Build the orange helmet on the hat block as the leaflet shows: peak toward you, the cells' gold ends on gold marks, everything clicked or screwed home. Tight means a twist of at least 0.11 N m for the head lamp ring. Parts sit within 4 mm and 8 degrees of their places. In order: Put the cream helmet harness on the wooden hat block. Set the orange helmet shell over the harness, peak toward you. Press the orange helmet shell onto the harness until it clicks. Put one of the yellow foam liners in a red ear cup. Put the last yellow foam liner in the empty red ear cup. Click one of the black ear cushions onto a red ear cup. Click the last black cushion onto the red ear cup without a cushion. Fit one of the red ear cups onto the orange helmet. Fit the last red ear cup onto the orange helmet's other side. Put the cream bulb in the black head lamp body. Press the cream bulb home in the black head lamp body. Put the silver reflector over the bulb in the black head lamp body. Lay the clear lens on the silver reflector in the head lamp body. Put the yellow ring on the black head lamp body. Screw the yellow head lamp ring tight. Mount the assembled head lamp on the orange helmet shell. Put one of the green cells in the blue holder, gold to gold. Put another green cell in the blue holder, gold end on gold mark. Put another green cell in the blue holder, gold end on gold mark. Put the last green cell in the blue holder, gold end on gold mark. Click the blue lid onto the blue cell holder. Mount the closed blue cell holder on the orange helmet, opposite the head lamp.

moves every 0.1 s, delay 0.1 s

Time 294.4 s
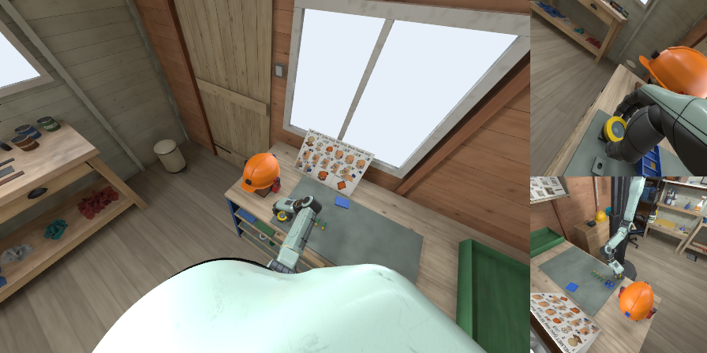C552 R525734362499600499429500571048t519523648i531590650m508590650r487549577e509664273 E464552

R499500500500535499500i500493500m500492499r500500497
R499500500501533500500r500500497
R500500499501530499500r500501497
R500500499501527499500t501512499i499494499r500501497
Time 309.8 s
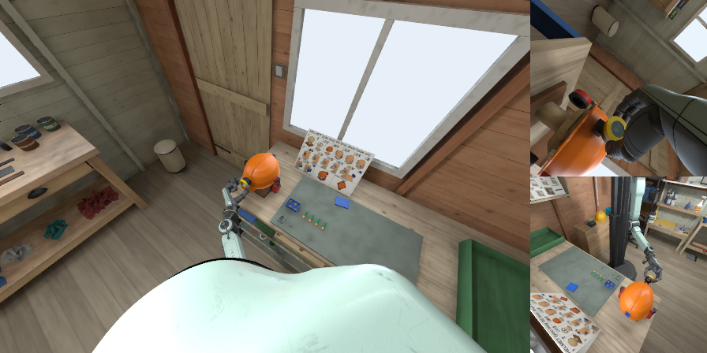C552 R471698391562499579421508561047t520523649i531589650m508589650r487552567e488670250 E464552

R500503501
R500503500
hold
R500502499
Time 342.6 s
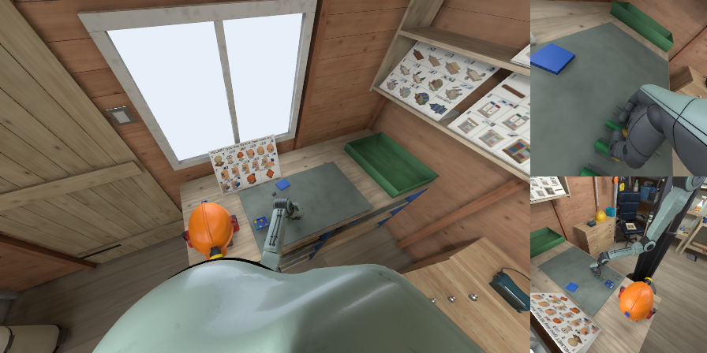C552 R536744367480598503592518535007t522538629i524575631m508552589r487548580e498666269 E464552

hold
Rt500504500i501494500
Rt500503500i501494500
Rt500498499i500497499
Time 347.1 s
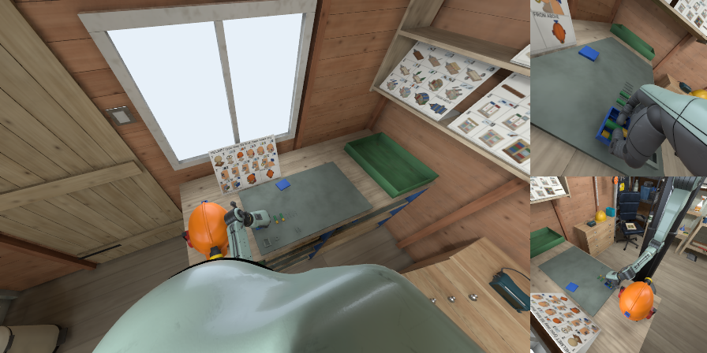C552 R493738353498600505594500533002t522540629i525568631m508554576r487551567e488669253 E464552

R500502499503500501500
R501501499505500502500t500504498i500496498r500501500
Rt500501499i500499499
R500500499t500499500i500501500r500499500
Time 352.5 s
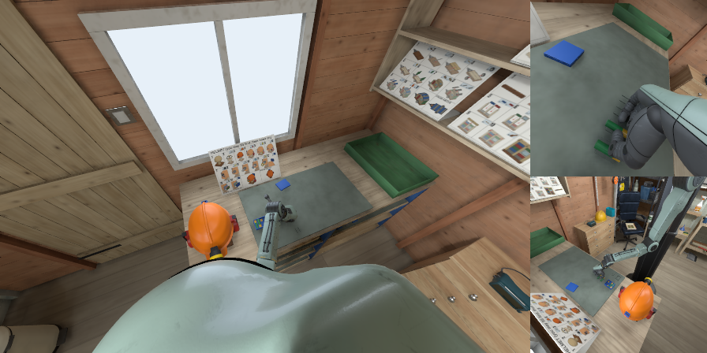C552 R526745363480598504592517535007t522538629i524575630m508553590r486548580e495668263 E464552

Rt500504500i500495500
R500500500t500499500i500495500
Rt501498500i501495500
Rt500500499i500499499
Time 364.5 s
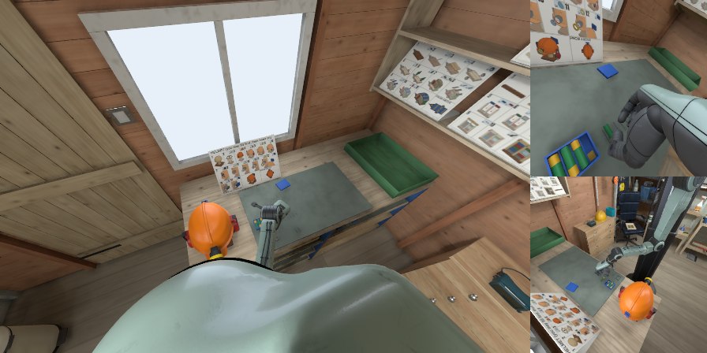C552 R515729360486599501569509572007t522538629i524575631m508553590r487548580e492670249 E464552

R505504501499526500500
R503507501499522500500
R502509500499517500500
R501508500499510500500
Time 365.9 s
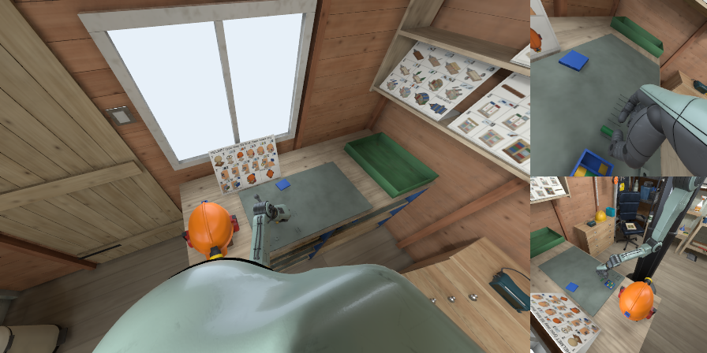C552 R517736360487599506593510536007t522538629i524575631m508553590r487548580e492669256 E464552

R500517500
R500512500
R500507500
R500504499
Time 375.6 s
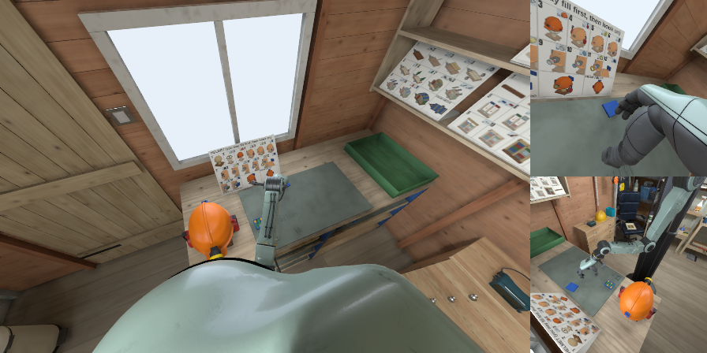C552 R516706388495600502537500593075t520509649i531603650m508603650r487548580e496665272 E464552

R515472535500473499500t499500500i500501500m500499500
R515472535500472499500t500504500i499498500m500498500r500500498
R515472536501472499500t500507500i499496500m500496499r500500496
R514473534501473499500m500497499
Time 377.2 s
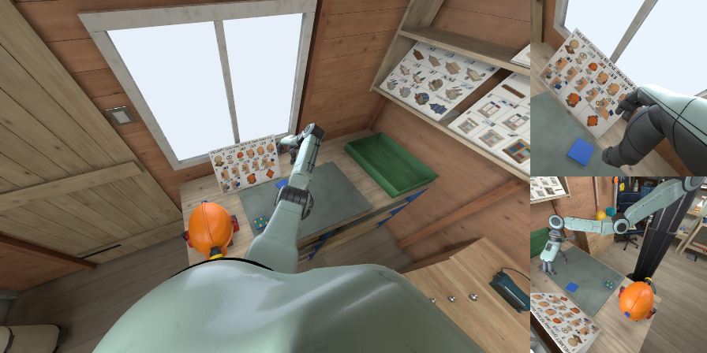C552 R532679423500600500445500584074t519510649i530602649m508603650r487548580e522626320 E464552

R500509500e500509501
R500515500e500515500
R500519500e500519500
R500523500e500520500
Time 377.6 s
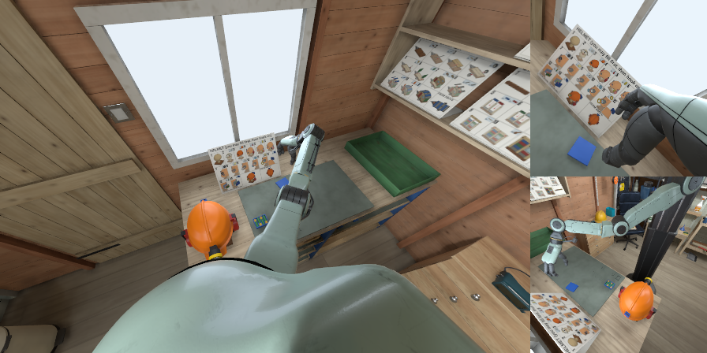C552 R532679423500600500445500584074t519510649i530602649m508603650r487548580e522625321 E464552

R500524500e500520500
R500521500e500520500
R499519500e500520500
R499519500e500520500
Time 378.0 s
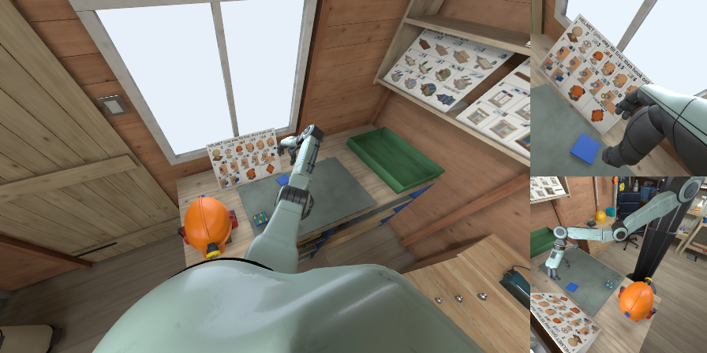C552 R532680423500600500445500584074t519510649i530602649m508603650r487548580e522625321 E464552

R500520500e500520500
R500521500e500520500
R500519500e500520500
R500519499e500520500
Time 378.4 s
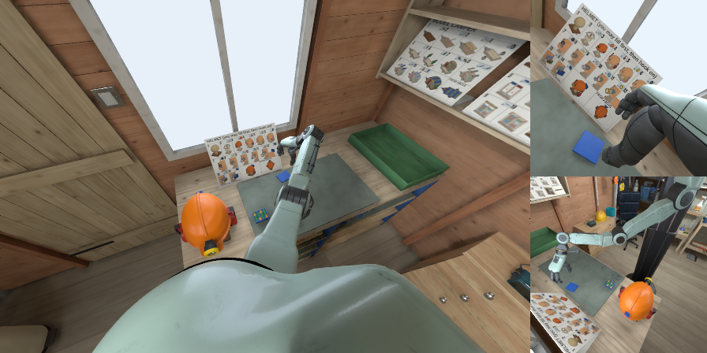C552 R532681423500600500445500584074t519510649i530602649m508603650r487548580e522625321 E464552

R500518499e500519500
R500517500e500519500
R500519500e500520501
R500521500e500520500
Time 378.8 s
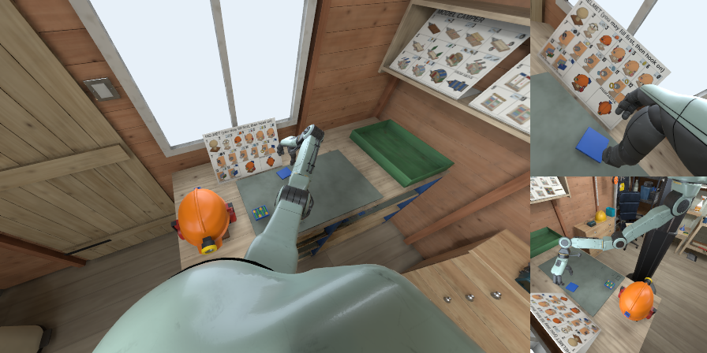C552 R532680423500600500445500584074t519510649i530602649m508603650r487548580e522625321 E464552

R500520500e500520500
R499518500e500520500
R499519500e500520500
R500520500e500520500
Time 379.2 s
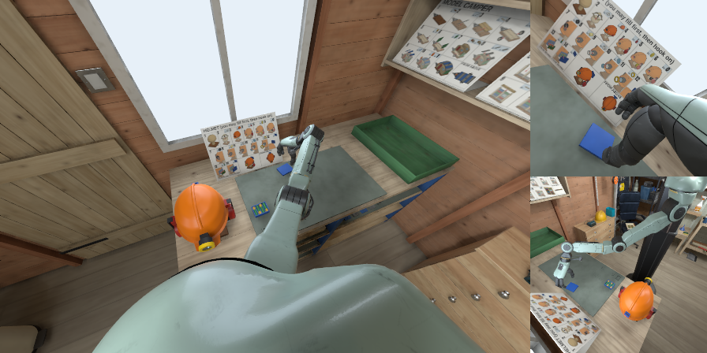C552 R531680423500600500445500584074t519510649i530602649m508603650r487548580e522625321 E464552

R500518500e500520500
R500515500e500520500
R500510500e500515500
R500504500
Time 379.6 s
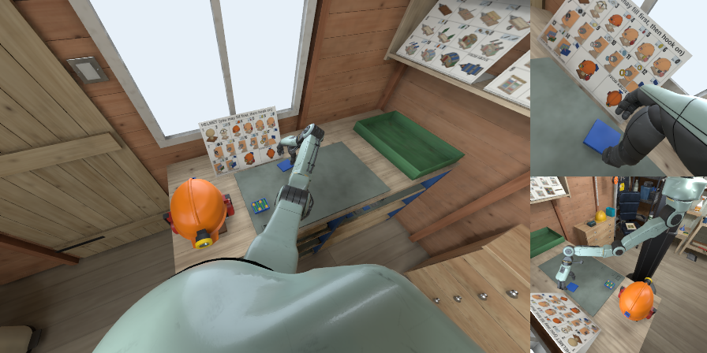C552 R531679423500600500445500584074t519510649i530602649m508603650r487548580e522625321 E464552

hold
hold
hold
hold
hold
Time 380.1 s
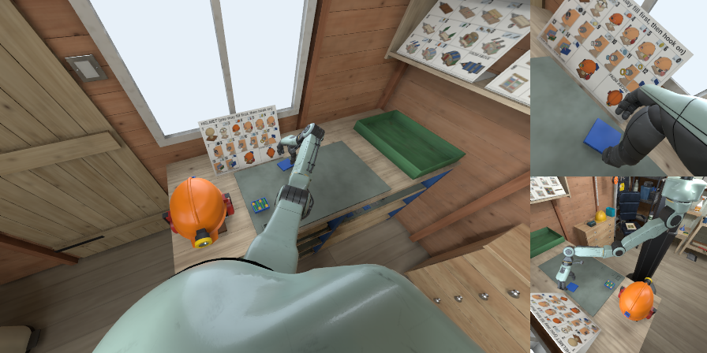C552 R532679423500600500445500584074t519510649i530602649m508603650r487548580e522626321 E464552

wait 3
R500505499
R501511499
R501518499
R501522500
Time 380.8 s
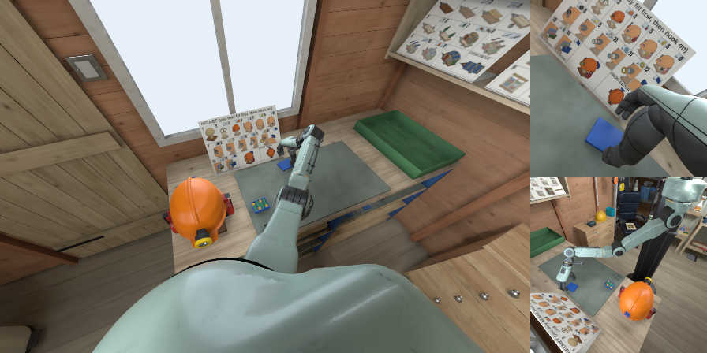C552 R532681423500600500445500584074t519510649i530602649m508603650r487548580e522626320 E464552

R501520500
R501515500
R500510500
R500506500
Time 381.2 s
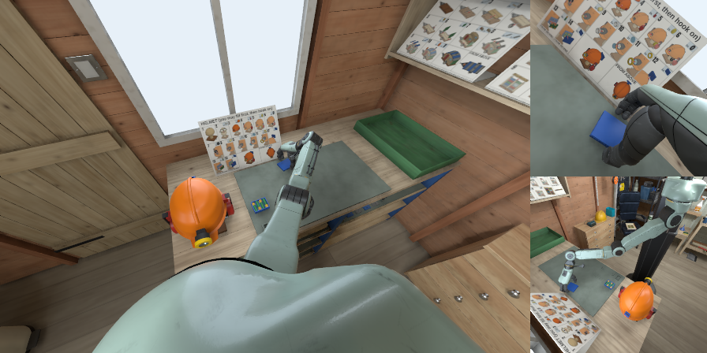C552 R532690423500600500445500584074t519510649i530602649m508603650r487548580e522626321 E464552

hold
hold
Rt500501500i500497501m500498500
Rt500504500i500494501m500495500
R500501499t500508500i500491500m500491500
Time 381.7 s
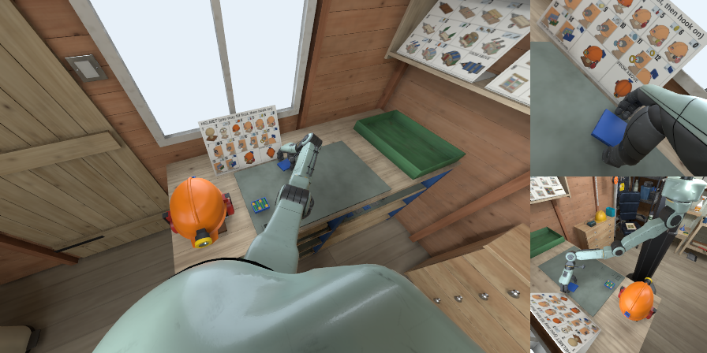C552 R532691423500600500445500584073t520510649i530602650m508603650r487548580e522625321 E464552

Rt500511500i500490500m500489500
Rt500510500i500495500m500495500
Rt500499500i501500500m500500499
Rt500503499i500499499m500499499r500500499
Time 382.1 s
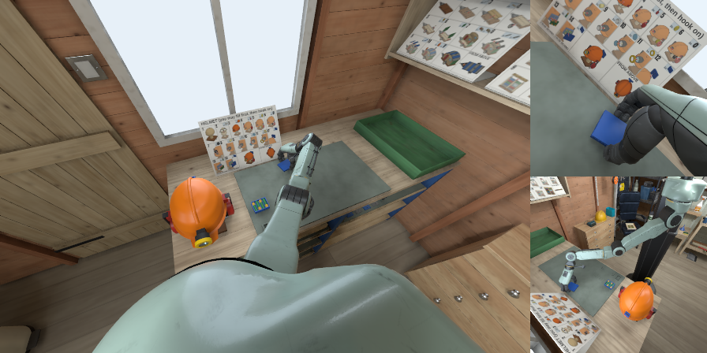C552 R532691423500600500445500584061t519515649i531594650m508595650r487548580e522626321 E464552

Rt500507499i500496499m500496499r500500496
Rm500496500
Rt501508500i500496500m500496500r500500496
Rt501509500i500495500m500496500r500500497
Rr500500497
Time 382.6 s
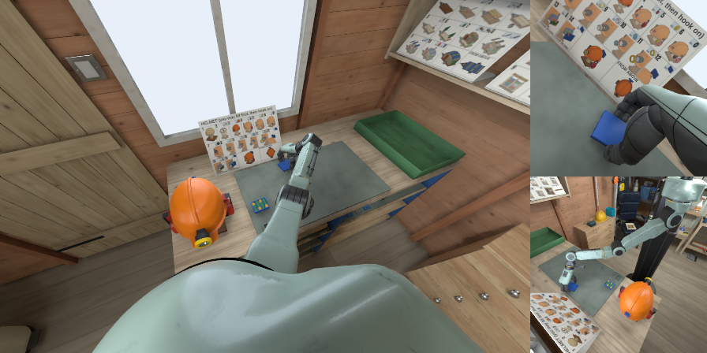C552 R532691423500600500445500584060t519515649i531593650m508594650r487548576e522626321 E464552

Rt501508499r500501497
hold
Rm500496499r500501497
hold
R499498500t501509500r500501497
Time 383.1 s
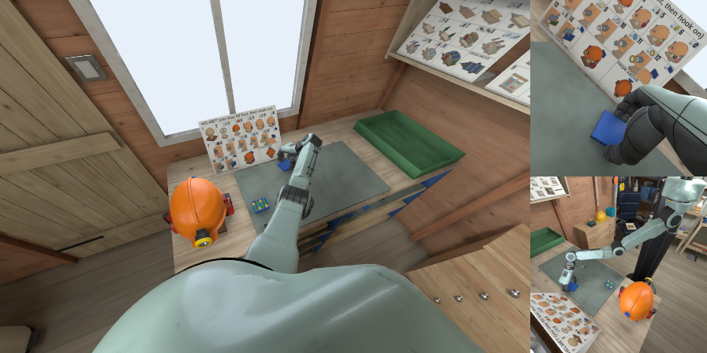C552 R532691423500600500445500584060t519515648i531593650m508593650r487550571e522626321 E464552

R499493499
R498485497500501500500
R496480492r500501499
R492479486500501500500
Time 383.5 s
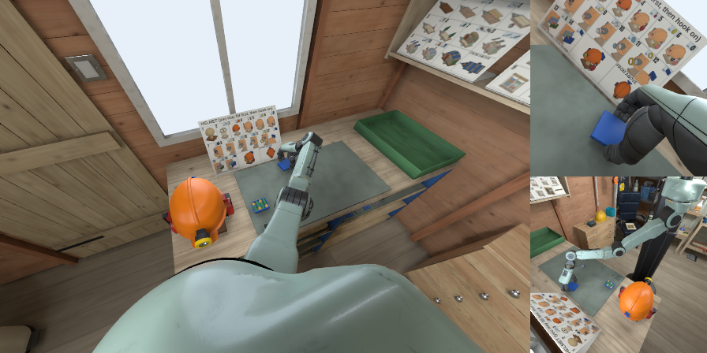C552 R532689423500600500445500584059t520515649i531593650m508593650r486550569e521628319 E464552

R490480480499502500500
R488483475499503500500
R485486472499503500500
R484489469499502500500
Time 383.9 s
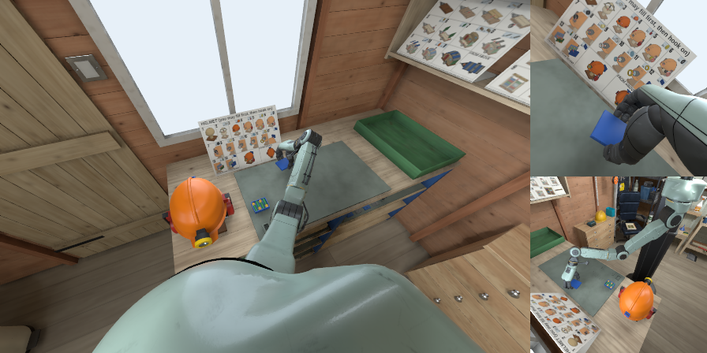C552 R528679414500600500449500586059t520515649i531593650m508593650r486551568e518638311 E464552

R483490466499503500500
R481491462499503501500
R479491459499503501500
R478492455499504500500
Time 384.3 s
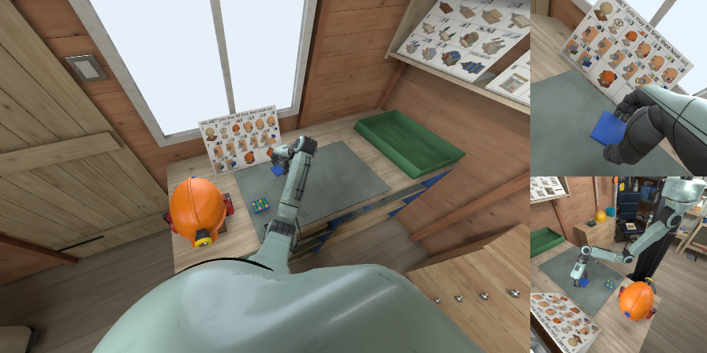C552 R520674399500600501453499588059t520515649i531593650m508593650r486551568e512650300 E464552

R476494452499504500500
R474496450499504501500
R474498449498504500500
R475503450498504500500
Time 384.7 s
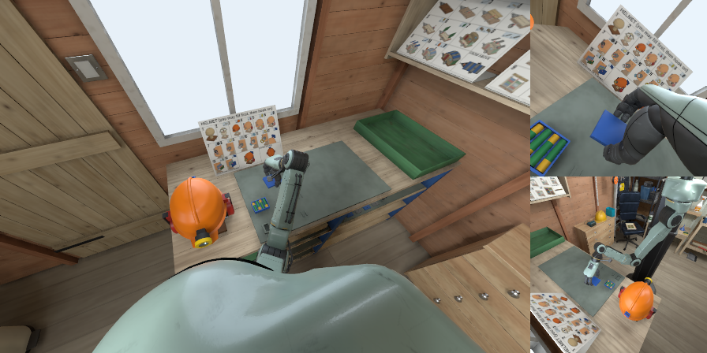C552 R509671379500600502459499591059t520515649i531593650m508593650r486551568e504661283 E464552

R477508455499504501500
R481512463499503501500
R487514473498502500500
R493513486
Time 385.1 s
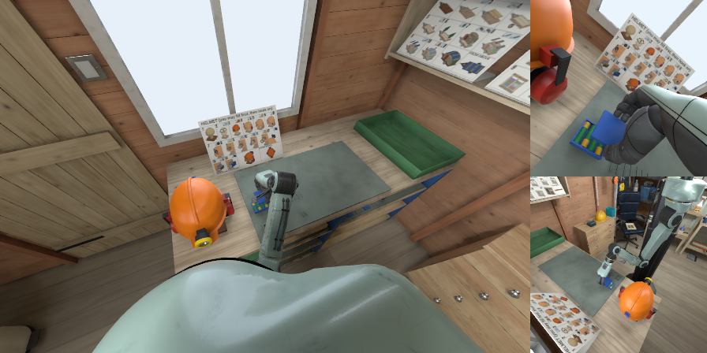C552 R499674359500600501464499593059t520515649i531593650m508593650r486551568e497667265 E464552

R496509495
R499504498
hold
hold
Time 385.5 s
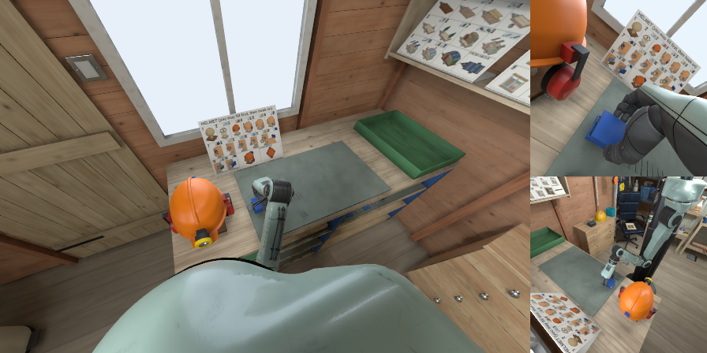C552 R496678355501600500465501594059t520515649i531593650m508593650r486551568e495669259 E464552

hold
hold
R497503501499499499500
R494506503498499497500
R493509503498498496500
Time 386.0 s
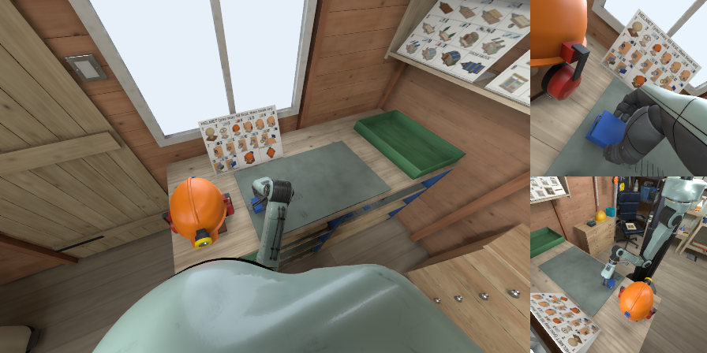C552 R496678355501600499464501593059t520515649i531593650m508593650r486551568e495668260 E464552

R493511503498497496500
R496509502
R499505501
R502503499
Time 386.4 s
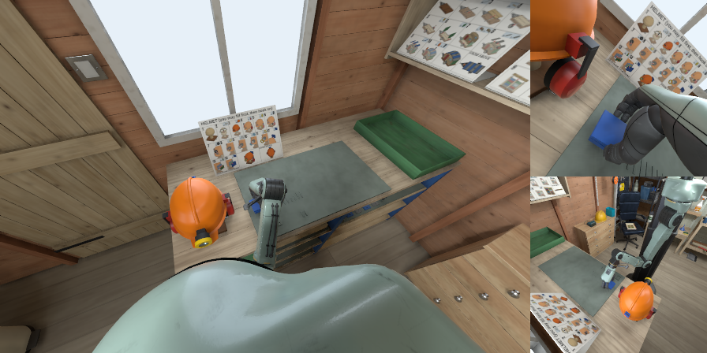C552 R494682356506600496462506592059t520515649i531593650m508593650r486551568e494668260 E464552

R503501499
R502500499
R502500499
R502500499501500502500
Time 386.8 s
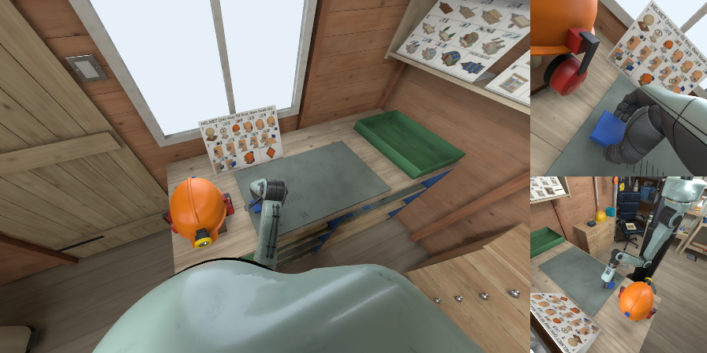C552 R495683356506600496462506592059t520515649i531593650m508593650r486551568e494669260 E464552

R502501499502500504500
R502501499502500504500
R501502499502500504500
R500503500502500503500
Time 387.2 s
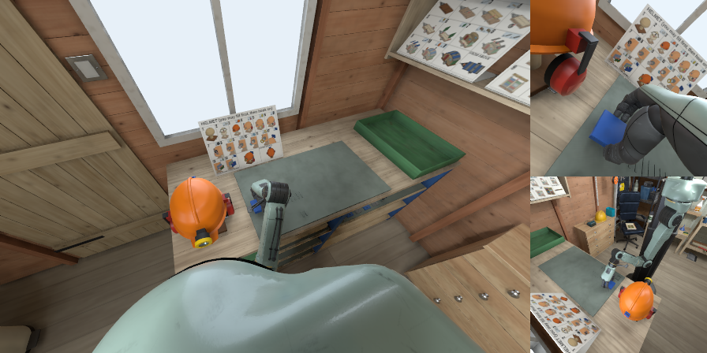C552 R495684356502600499462502592059t520515649i531593650m508593650r486551568e495669258 E464552

R500504500
hold
hold
hold
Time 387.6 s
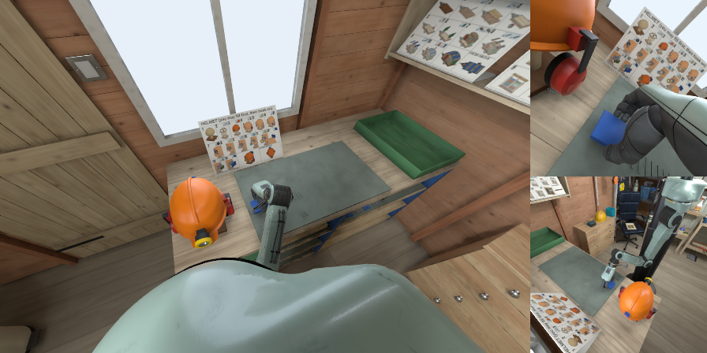C552 R495685356499600500462499592059t520515649i531593650m508593650r486551568e494669256 E464552

R500502500t501516498i498492499m500493499r500500501
R500505499t502525496i498487498m500489497
R500507499t502530495i498485498m500487497
R500510499t502530494i499484497m499485496r500500499
R500511498m499486497
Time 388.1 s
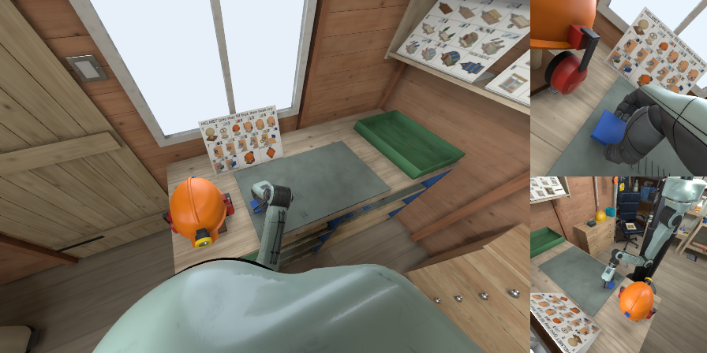C551 R495686356499600501462499592058t520516649i530593650m509593649r486551569e494669256 E464552

R500512498
hold
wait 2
R500508499
R500504499
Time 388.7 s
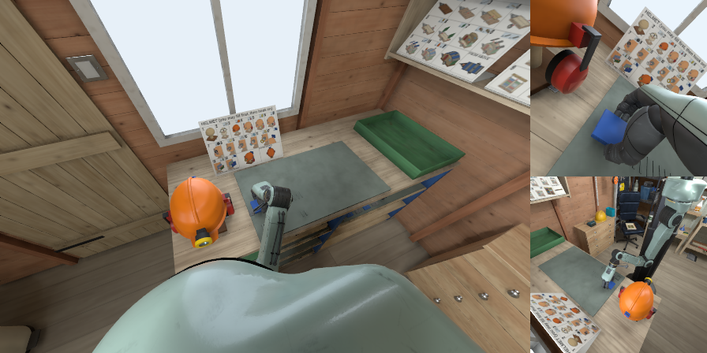C551 R495686356499600502462498592057t520516648i530592650m508593649r486551568e494669255 E464552

R500500500
R500495500
R500493500
R499492501
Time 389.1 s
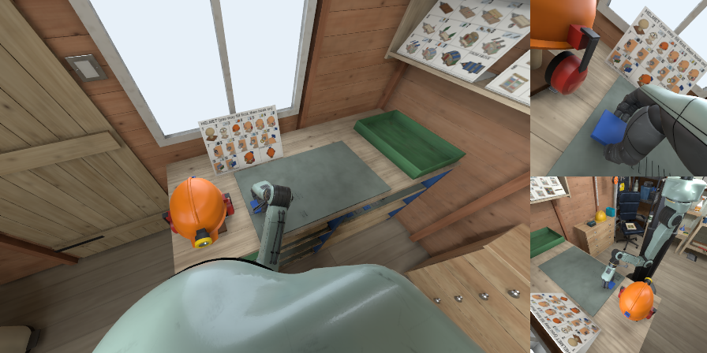C552 R495685355499600500462499592058t520516648i531592650m508593650r486551568e494669256 E464552

R499495501
hold
hold
hold
hold
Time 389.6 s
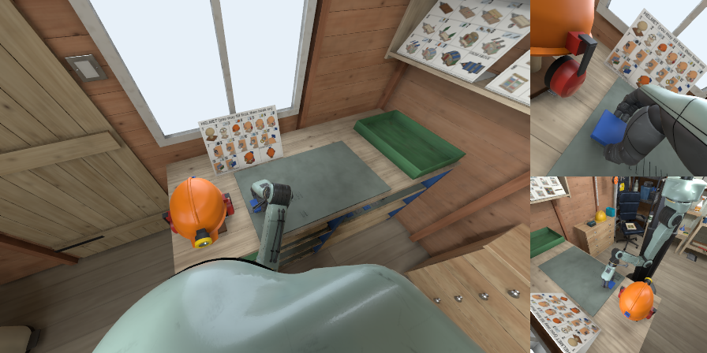C552 R495683356499600500462499592058t520516648i531592650m508593650r486551568e495669257 E464552

R500501500
R500504500
R500505500499500500500
R500504500t501523497i499489499m500489498
R500502500t500508500i500496500m500496500
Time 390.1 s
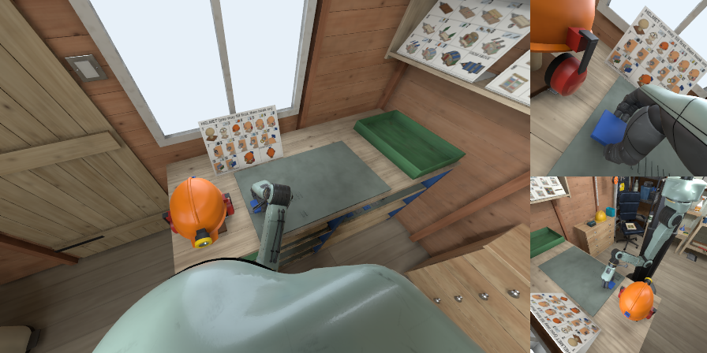C552 R495685356499600499462500592058t520516648i531592650m508593650r486551568e494669256 E464552

Rt500499500i500501500m499500500
Rm500501500
hold
Rt500500499i500501500m500501500
Rt500498500i500503500m500503500
